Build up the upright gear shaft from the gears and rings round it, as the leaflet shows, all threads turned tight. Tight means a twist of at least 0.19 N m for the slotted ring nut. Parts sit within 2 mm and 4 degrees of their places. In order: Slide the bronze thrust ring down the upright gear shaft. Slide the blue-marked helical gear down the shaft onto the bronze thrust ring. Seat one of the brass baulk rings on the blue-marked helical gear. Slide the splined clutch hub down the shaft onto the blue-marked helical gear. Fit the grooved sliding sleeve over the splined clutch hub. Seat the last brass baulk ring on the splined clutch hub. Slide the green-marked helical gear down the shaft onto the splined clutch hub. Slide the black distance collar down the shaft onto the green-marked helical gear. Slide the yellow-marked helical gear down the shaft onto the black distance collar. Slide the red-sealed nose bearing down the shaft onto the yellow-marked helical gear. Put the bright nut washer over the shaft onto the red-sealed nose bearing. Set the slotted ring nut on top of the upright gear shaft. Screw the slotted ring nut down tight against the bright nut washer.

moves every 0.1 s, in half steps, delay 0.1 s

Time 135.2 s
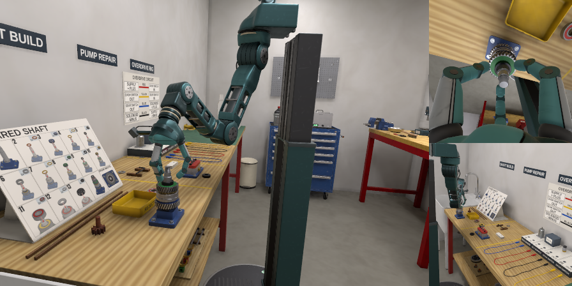C512 R467559428499600499539501592058t500466652i534520652m467519652e509538488

R492436565482498518500i508504500m492504500
R492470589481500521500i502501500m497502500
R490496601480500523500
R488516605484500522500
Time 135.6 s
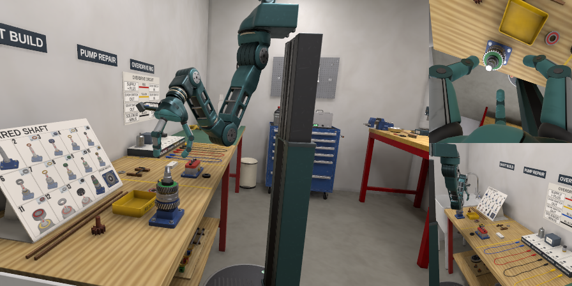C512 R465546440488598487537517591088t500449652i546526652m455526652e510541495

R488530608493500517500
R486538607502500511500
R487544604507500508500
R485548602510502505500
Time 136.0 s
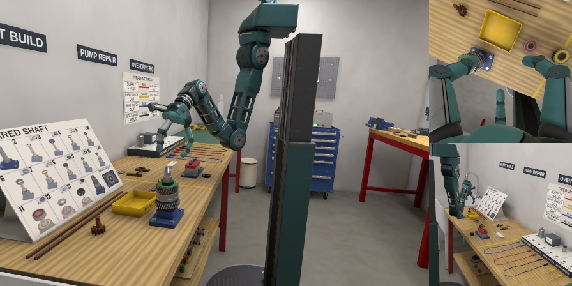C512 R462551462476595480534528590087t500448652i545526653m455526653e522548512

R487552601514502504500
R487554598515502503500
R487556598515502503500
R487558595513504502500
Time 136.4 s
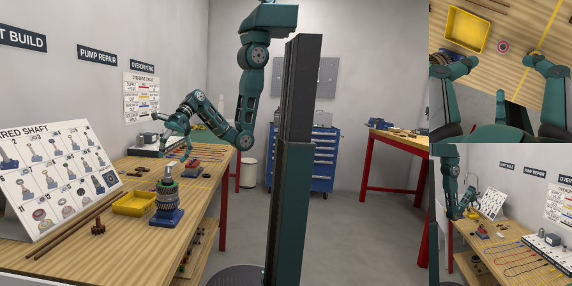C512 R459561483472595488534522591087t500448652i545526653m455526653e532550520

R487558593508504501500
R490554577
R493544556503502500500
R495530531
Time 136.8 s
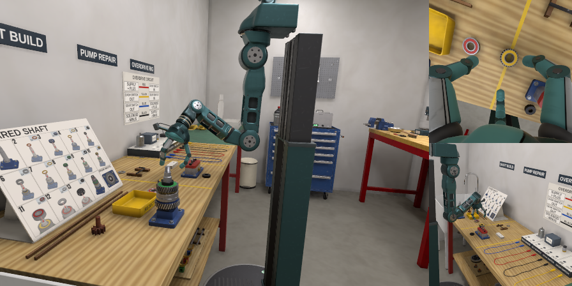C512 R457573502472596494536517592087t500448652i545526653m455526653e539550522

R498514513
hold
hold
R490510498502500490500t500503500i498499500m502499500
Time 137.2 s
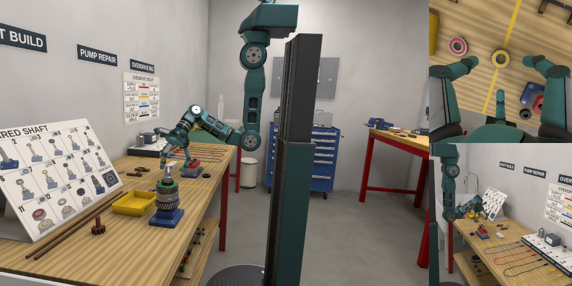C512 R456577506471596494536516592087t500448652i545526653m455526653e540550522

R480524499504500480500t500505500i496498500m504498500
R473538497505500472500t500505500i496498500
R472544495505500466500t500505500i496497500m504498500
R478544496505500469500t500505500i496497500m504497500
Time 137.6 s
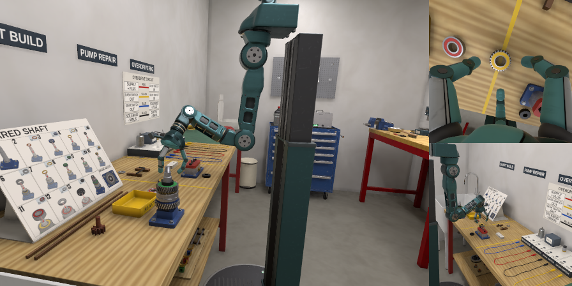C512 R453581505483598497538510592080t500452652i542524653m457525653e532550522

R487542498504500478500t500505500i496497500m504497500
R496540498502500487500t500505500i496497500m504497500
R500534500t500505500i496497500m504497500
R500520500t500505500i495497500m505497500
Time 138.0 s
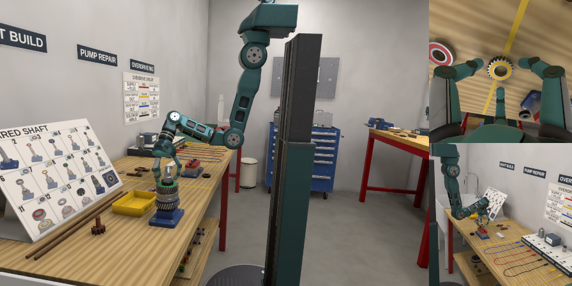C512 R451592505501600500539500592068t500459652i537521653m462522653e522549522

Rt500505500i495497500
Rt500505500i495497500m505497500
Rt500505500i495497500m505497500
Rt500505500i495497500m505497500
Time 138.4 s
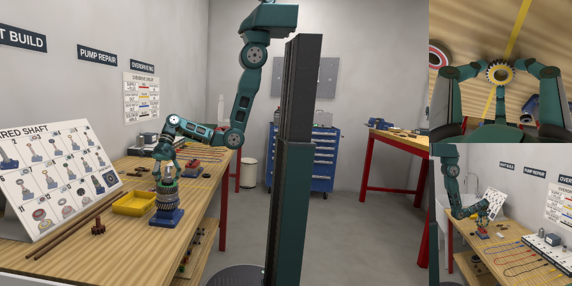C512 R451593505500600500539500592057t500464652i532519653m467519653e522549522

Rt500505500i495497500m505497500
Rt500499500i499500500m502499500
Rt500510497i487492495m513493495
Rt500520492i475485488m525486488
Rt500528487i466480480m533481481
hold
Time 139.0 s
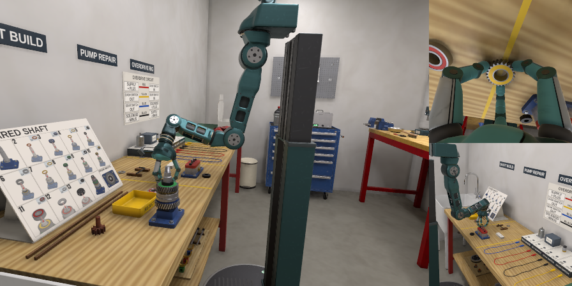C512 R451593505500600500539500592047t500469652i528516652m472516652e522549522

Rt500526488
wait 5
R505484496
R509466489500500503500
R519450473498500510500
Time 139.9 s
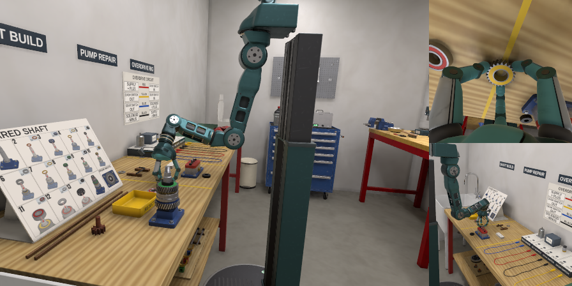C512 R451591504500600500539500592046t500469652i527516652m472516652e523549522

R527440458496500517500
R534434444493500522500
R535432436488500526500
R535432430485498526500
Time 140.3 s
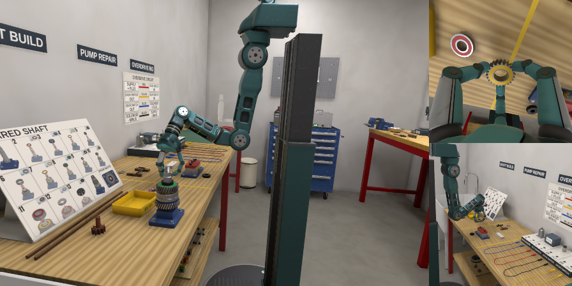C512 R456579495487599496538509592046t500469652i527516652m472516652e532550521

R533434424483498523500
R530436419485498513500
R528438413487500503500
R524442408490500498500
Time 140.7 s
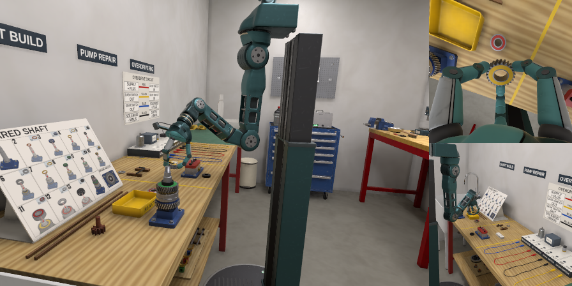C512 R462567481474596487535522591046t500469652i527516652m472516652e537550522

R521446405492498494500
R517448403498498489500
R513452402506500482500
R506458400512500477500
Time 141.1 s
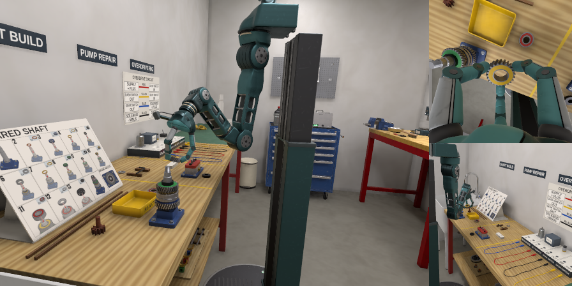C512 R467556461478596482536525590046t500469652i527516652m472516652e526549514

R502466401517500474500
R497472402520500477500
R496478406518500482500
R496490425512500490500
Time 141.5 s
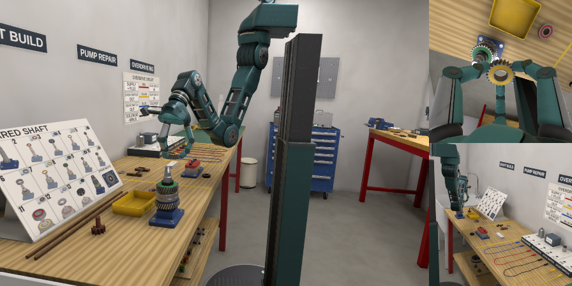C512 R468548439496600496539505592046t500469652i527516652m472516652e507537489

R497502447506500495500
R498504476
hold
hold
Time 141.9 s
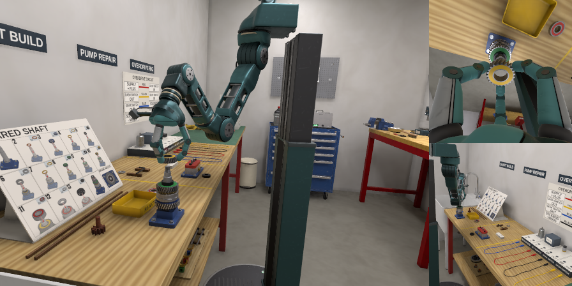C512 R467548429500600501539499592046t500469652i527516652m472516652e506534483

hold
R500500500
hold
R500508500
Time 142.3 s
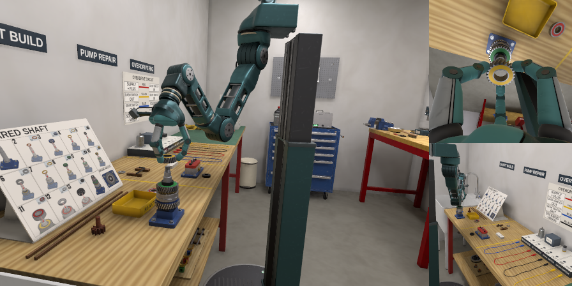C512 R467548429500600500539500592046t500469652i527516652m472516652e506534483

R502524499
R503536500
R503540500
R500538500
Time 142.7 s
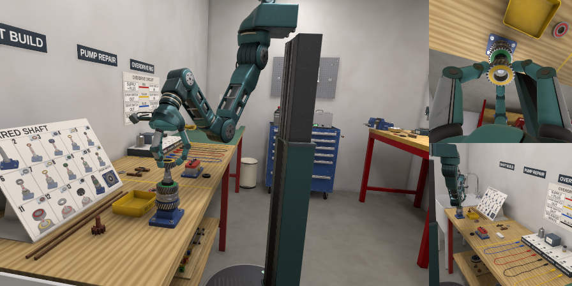C512 R468554429500600500539500592046t500469652i527516652m472516652e508536486

R500538500
R500534500
R500528500
R500520500
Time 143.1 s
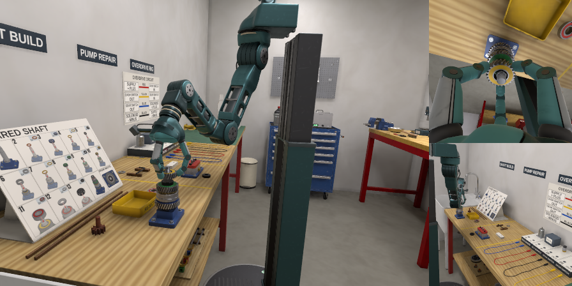C512 R467560429500600500539500592046t500470652i527516652m472516652e510538488

R500510500
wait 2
Rt500513495i482490493m517490493
R500500500t500499500i499500500m501500500
Ri501500500m499500500
Rt500499500i501501500m499501500
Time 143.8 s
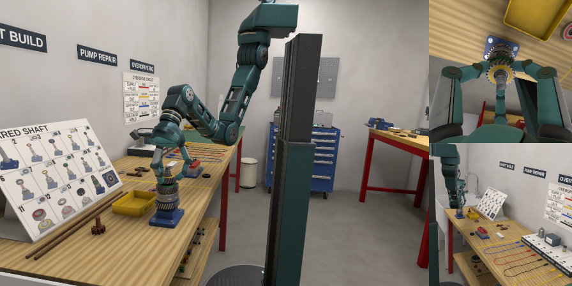C512 R468563429500600500539500592049t500468652i529516652m471517652e511539489

Rt500499500i501501500m499501500
Rt500498500i502501500m498501500
Rt500498500
hold
Rt500498500
hold
Ri501500500
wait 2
R501478502t500494500i505503500m495503500
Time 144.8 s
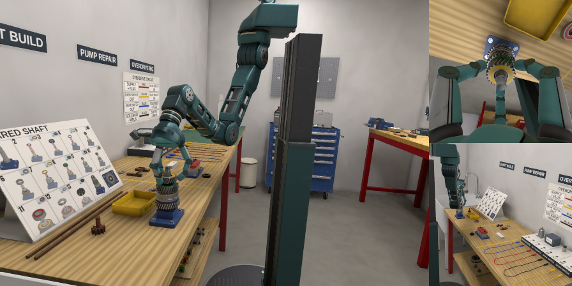C512 R468563429500600500539500592057t500464652i532518653m468518652e511539489

R500456506498502501500t500488500i510506500m490506500
R493442519495506504500
R487448540491510508500
R481468564484514512500m497502500
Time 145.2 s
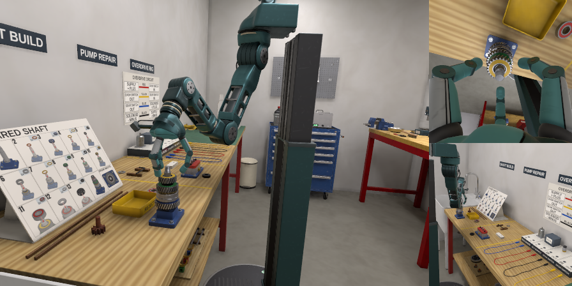C512 R467556431498600499541502591075t500454652i539523653m461523652e509538488

R479492579480518517500
R477512586479522521500
R477524586480522520500
R476534589486524517500
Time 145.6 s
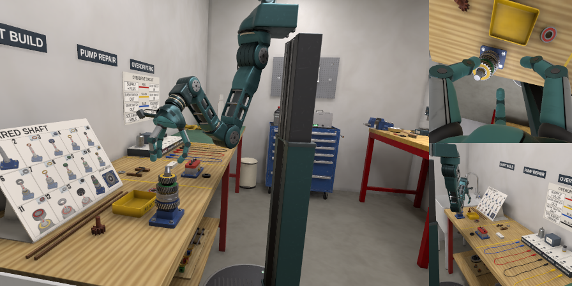C512 R462553445486598486551519584080t500452652i542524653m458524652e515544501

R474540589492526515500
R474550589498528507500
R472556587503528500500
R473564582503526497500
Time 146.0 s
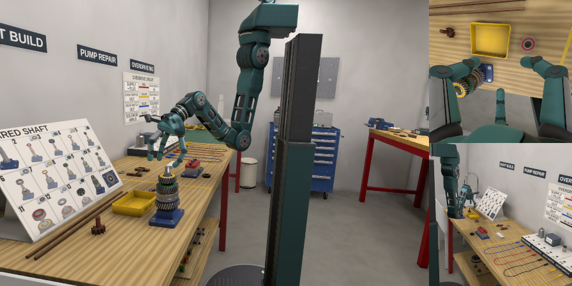C512 R457561463474595482563530572080t500452652i542524653m458524652e528549515

R476568571500522497500
R485562550499516498500
R492548528499508498500
R498528510500504500500
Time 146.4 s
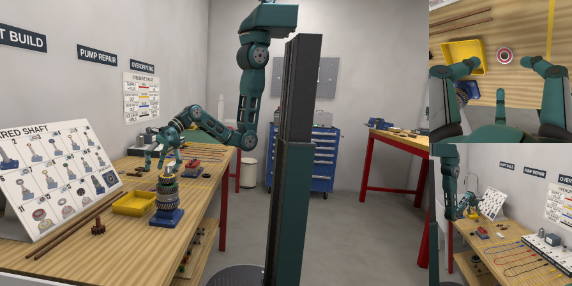C512 R452575479474596487574529561080t500452652i542524653m458524652e536550521

hold
hold
R500500500
R499502498502500499500t500503500i498499500m502499500
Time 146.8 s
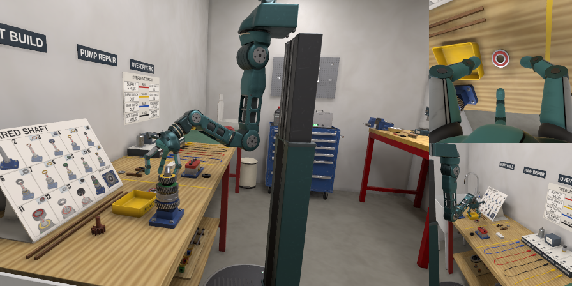C512 R451577479474596487575529560080t500452652i542524653m458524652e537550522

R492512497505500490500t500505500i496497500m504498500
R482524492508500482500
R474536488512500474500t500505500i496497500m504498500
R474544488515500471500t500504500i496497500m504498500
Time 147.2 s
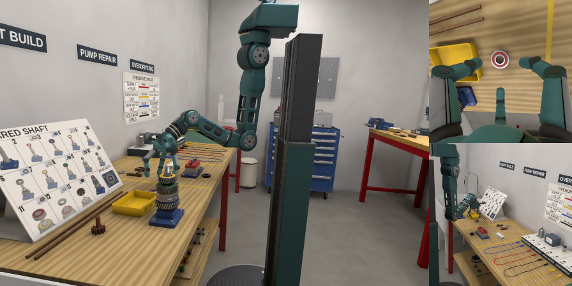C512 R450580479480597490576522561073t500456652i539522653m461523652e532550520

R479544491513500473500t500504500i496497500m504498500
R488542495510500478500t500504500i495497500m504498500
R495538497t500504500i495497500m504498500
R500532500t500504500i495497500m504498500
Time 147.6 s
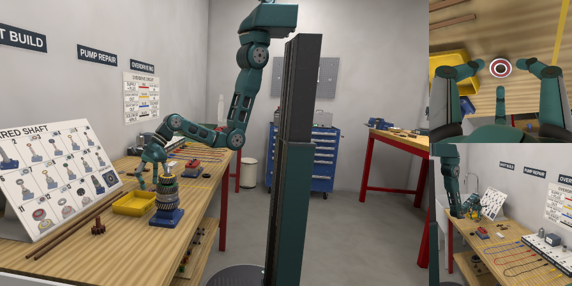C512 R446590477500600500579500562062t500461652i533519653m465520652e519548514

R501520502500498500500t500504500i495497500m504498500
Rt500504500i495497500m504498500
R499500498500500500500t500504500i495497500m504498500
Rt500504500i495497500m504498500
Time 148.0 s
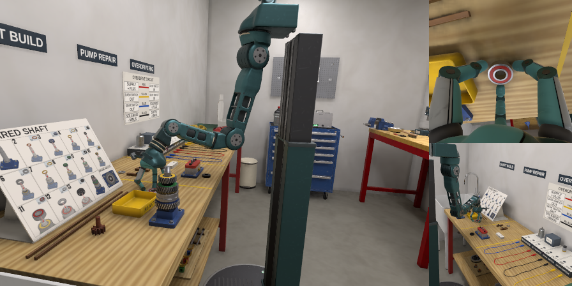C512 R446594477500600500578500562052t500466652i528516653m469518652e519548514

R500500500t500504500i495497500m504498500
Rt500504500i495497499m504498500
Rt500499500i498499499m501500500
Rt500514495i482489491m518490492
Rt500527487i466480478m534480480
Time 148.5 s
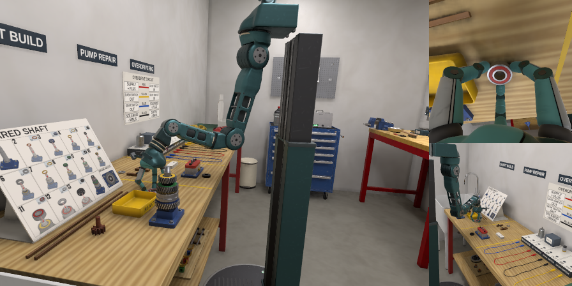C512 R446594477500600500578500562044t500469652i524514653m472516653e519548514

Rt500537479i457475465m543475467
Rt500535480i458476466m542476468
hold
hold
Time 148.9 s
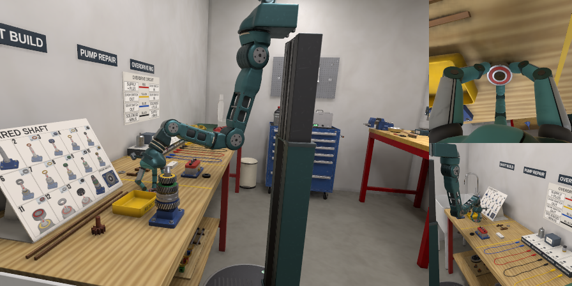C512 R446594477500600500578500562039t500471651i522513652m474515651e519548514

R502482499
R502464496498498504500
R505442488495494510500
R511430480493492514500
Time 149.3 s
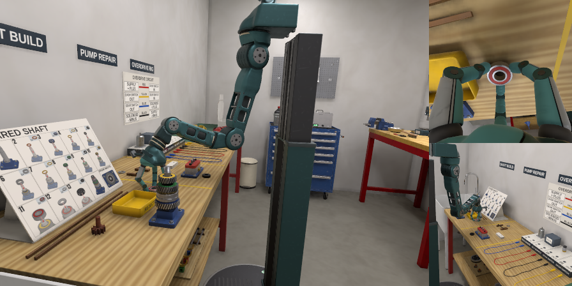C512 R446590476499600500578501562039t500472651i522513652m474515651e519548514

R516422470489488520500
R520422462487486525500
R525424455485484526500
R525426449486482523500
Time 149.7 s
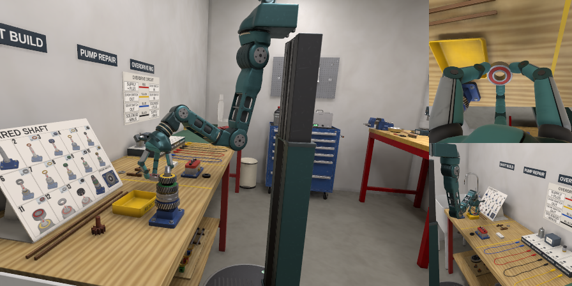C512 R450573469483598490570519569039t500472651i522513652m474515651e525549515

R527426440490478516500
R529430433497478505500
R528436428505478493500
R528444428514478483500
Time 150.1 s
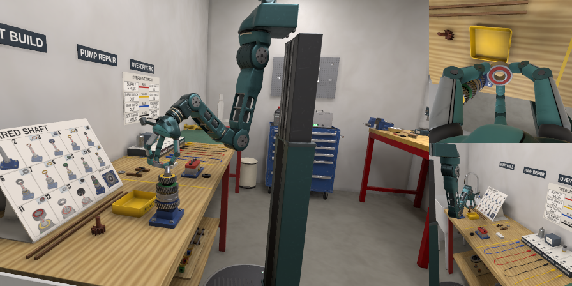C512 R455558456477596482557528577039t500472651i522513652m474515651e520547509

R527452427519478479500
R528462426520480477500
R531470423520480480500
R534478423517482483500
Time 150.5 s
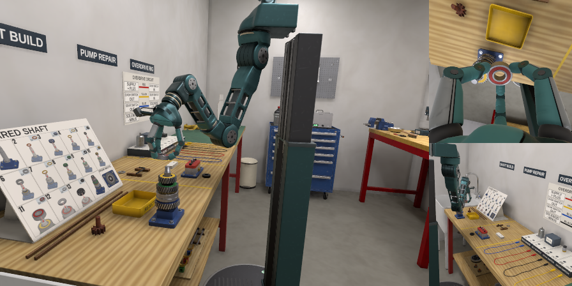C512 R462549441493600493548509587039t500472651i522513652m474515651e507539491

R527494437511486488500
R519508455505490493500
R510510478502494499500
hold
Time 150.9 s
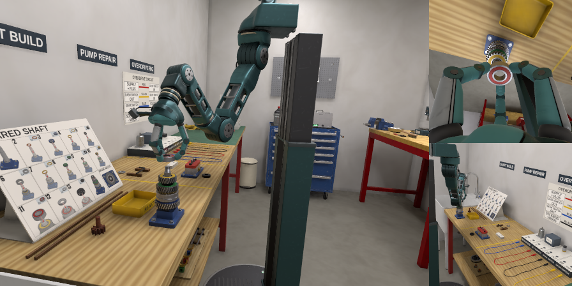C512 R467549430500600501539499592039t500472651i522513652m474515651e506534484

hold
R498498501
R498500501
R498512501
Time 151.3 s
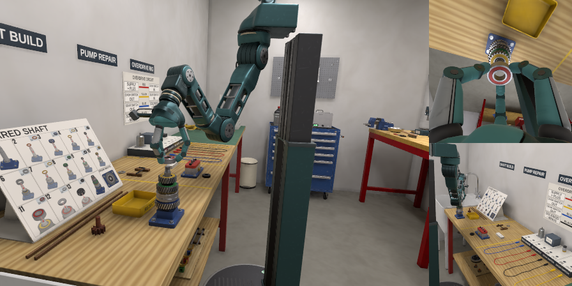C512 R467549430500600500539500592039t500472651i522513652m474515651e506535484

R498524501
R500532500
R500534500
R500530500
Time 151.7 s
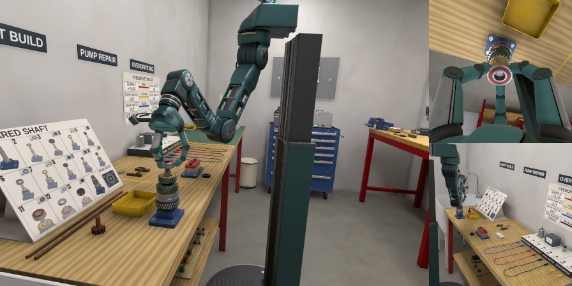C512 R467553430500600500539500592039t500472651i522513652m474515651e507536486

R501524502
R501512502
hold
hold
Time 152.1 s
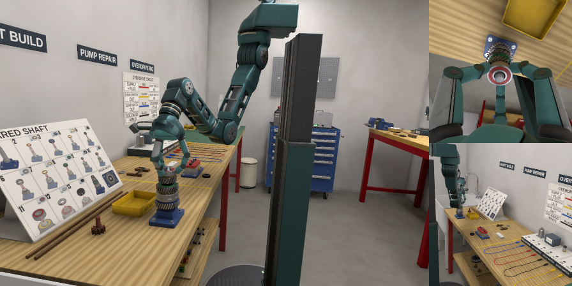C512 R467558430500600500539500592039t500472651i522513652m474515651e509538488

hold
Rt500518492i476486487m524486488
R500494500t500501500i499500500m501500500
R500482500t500499500i501500500m499500500
R500472500t500499500i501501500m499501500
R500476500t500499500i501500500m499500500
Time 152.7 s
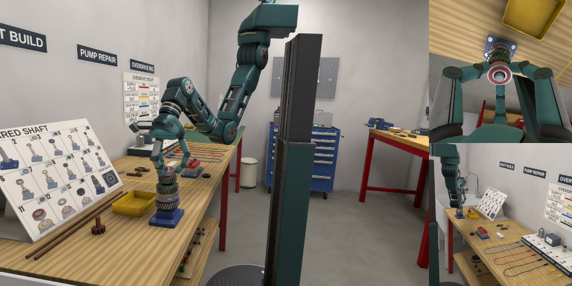C512 R467556430500600500539500592044t500469652i525514652m472516652e508537487

Rt500499500i501500500m499500500
Rt500498500i505503500
Rm499501500
Rt500501501i497498500m502499500
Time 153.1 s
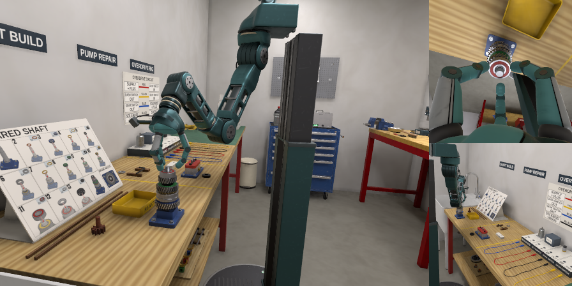C512 R467554430500600500539500592047t500468651i527516652m472516652e508536486

Rt500507501i491495500m507496500
Rt500510501i490494500m510494500
Rt500510500i495497500
Rt500505500i497498500m504498500
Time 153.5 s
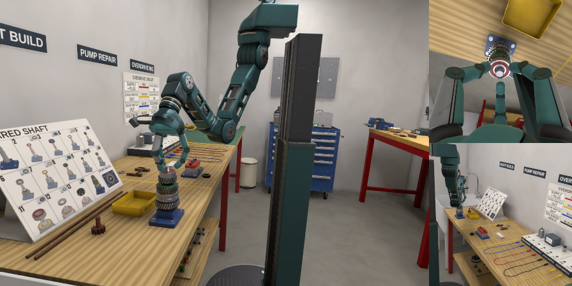C512 R467554430500600500539500592032t500475653i520512653m478513652e508536486

Rt500503499i495497498m504498499
Rt500511496i485491493m513492494
Rt500503499i497498499m503498499
Rt500498501i504502502m498501502
